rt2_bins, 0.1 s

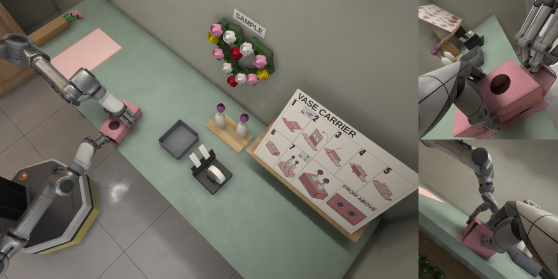R 581 -52 856, 54 50 -68, 50 46 74, 9, tips 16 38 135, 25 63 136, 7 63 135, -11 63 131. L 676 26 845, 3 -4 -100, -68 73 -5, 88, tips 10 2 134, 25 -102 135, 7 -103 135, -11 -103 131. Base. Camera 858 -641 1930, 13 38 -91, 95 -32 0

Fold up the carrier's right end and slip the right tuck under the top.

0 126 126 133 126 130 128 238 128 129 127 129 128 127 128 128 128 128 128 128 128 128 128 128 128 128 74 128 128 128 128 128 128 128 128 128 128 128 128 128 128 128
